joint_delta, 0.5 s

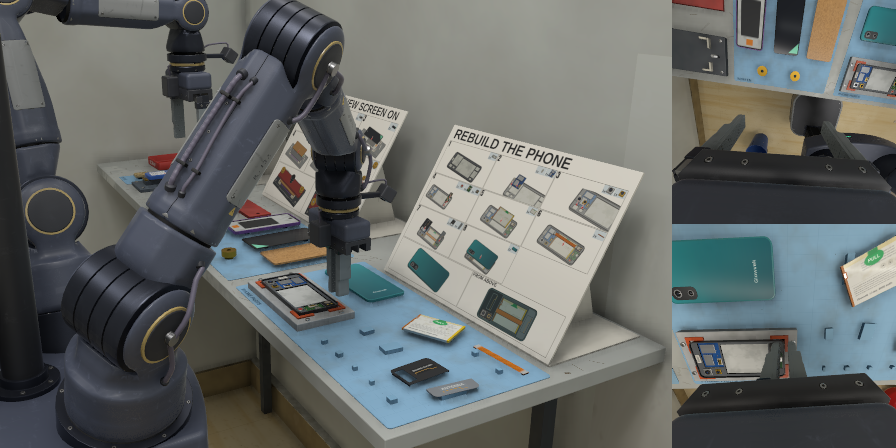R joints -23 41 8 95 -27 57 46, 448 -19 51, 0 -1 -100, 1 -100 1, 11. L joints -5 -3 -11 96 -21 85 -5, 355 346 241, 0 0 -100, 0 -100 0, 110. Torso joints 507. Base. Camera -147 -949 515, 51 80 -31, 85 -53 0

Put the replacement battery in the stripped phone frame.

R643493521421480548199578 L500500500501500499500500 B500500500
